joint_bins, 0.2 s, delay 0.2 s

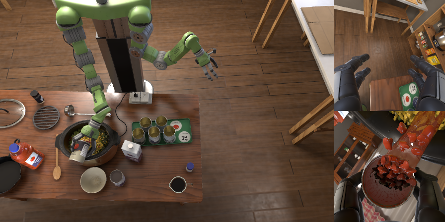R joints -22 30 14 80 104 89 70, 747 -130 258, 80 -47 -36, 22 80 -56, 57, tips 19 -38 147, 18 35 147, -18 38 146, -18 -40 146. L joints 69 -13 70 96 136 138 -118, 281 626 303, 37 60 -70, 92 -17 35, 91, tips 18 54 146, 18 -53 147, -18 -54 147, -18 54 146. Torso joints 624. Base. Camera 1158 316 1551, -45 1 -90, 2 100 1

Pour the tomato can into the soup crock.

125 120 120 134 102 100 171 87 128 128 128 128 128 128 128 128 128 128 128 128 128 128 128 128 128 128 128 183 128 128 128 128 128 128 128 128 128 128 128 128 128 128 128 128
